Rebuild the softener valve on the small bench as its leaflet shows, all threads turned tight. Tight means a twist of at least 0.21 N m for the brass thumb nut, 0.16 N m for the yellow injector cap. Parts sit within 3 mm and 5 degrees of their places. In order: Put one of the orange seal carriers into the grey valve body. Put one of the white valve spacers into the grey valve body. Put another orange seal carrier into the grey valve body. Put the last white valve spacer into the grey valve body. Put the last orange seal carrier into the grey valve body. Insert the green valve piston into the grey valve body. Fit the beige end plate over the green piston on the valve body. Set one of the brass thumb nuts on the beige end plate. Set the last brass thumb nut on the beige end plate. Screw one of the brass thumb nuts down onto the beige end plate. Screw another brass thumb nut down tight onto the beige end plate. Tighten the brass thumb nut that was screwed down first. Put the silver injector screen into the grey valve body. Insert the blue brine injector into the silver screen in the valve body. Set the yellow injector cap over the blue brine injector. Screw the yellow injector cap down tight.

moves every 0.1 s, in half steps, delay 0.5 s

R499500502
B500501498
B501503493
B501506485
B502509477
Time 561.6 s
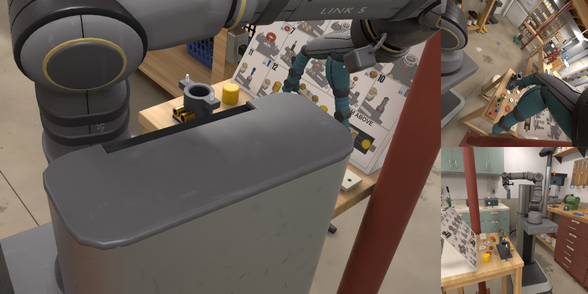C538 R536578380500600500447500585081t513490603i518589604m503590605e478534337

B503511470
B504514463
B504517455
B504520448
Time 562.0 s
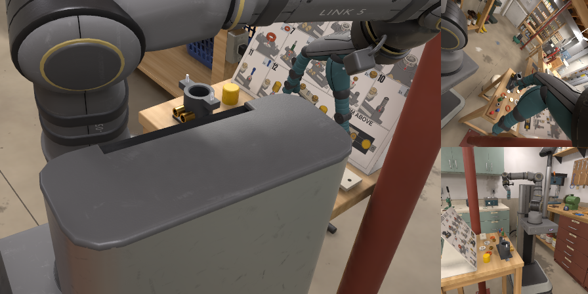C538 R536578379500600500448500585081t513490603i518589604m503590605e478534336

B505522443
B507524437
B508526431
B508528427
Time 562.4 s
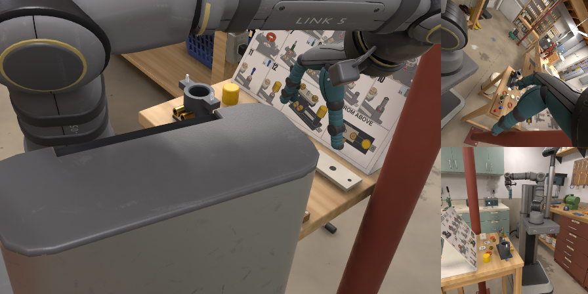C538 R534578373500600500456500590081t513490603i518589604m503590605e472534336

B508529423
B508530419
B509531416
B509532414
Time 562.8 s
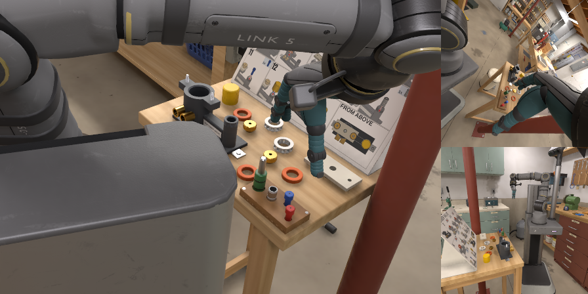C538 R528578361500600500472500596081t513490603i518589604m503590605e462534335

B510533412
B510534411
B510534412
B509533412
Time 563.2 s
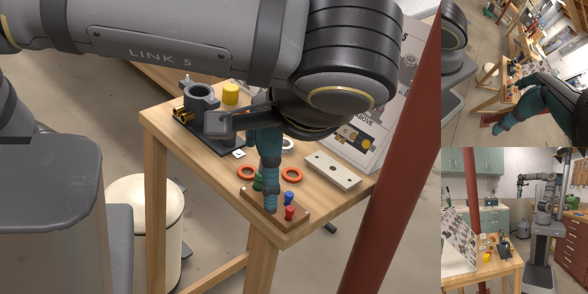C538 R517578347500600500494500600081t513490603i518589604m503590605e447534337

B509532413
B509532415
B509531418
B509530421
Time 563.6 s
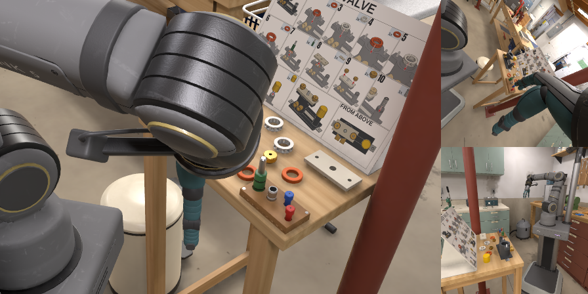C538 R501578336500600500519500598081t513490603i518589604m503590605e431534343

B508528425
B507527429
B506525434
B506523440
